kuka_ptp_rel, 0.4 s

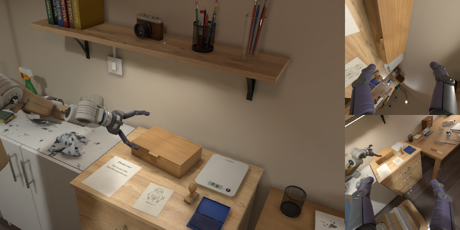R joints 91 34 -48 138 -74 -6 -114, 335 -22 372, 35 76 -54, 74 -58 -34, 126, tips 0 -74 146, 0 74 147. L joints -19 46 20 134 13 -89 -105, 347 597 204, 52 67 -52, -5 64 77, 125, tips 0 71 146, 0 -71 147. Torso joints 527. Camera 935 -263 889, -40 76 -51, 88 48 3

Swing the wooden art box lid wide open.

L: PTP_REL {A1 11.50, A2 -14.64, A3 2.38, A4 -10.22, A5 1.66, A6 1.07, A7 -20.87}
L: GRIP(92.3)
L: SET_thumb({thumb_x 0.0, thumb_y -6.1, thumb_z 0.3})
L: SET_index({index_x 0.0, index_y 11.2, index_z 0.4})
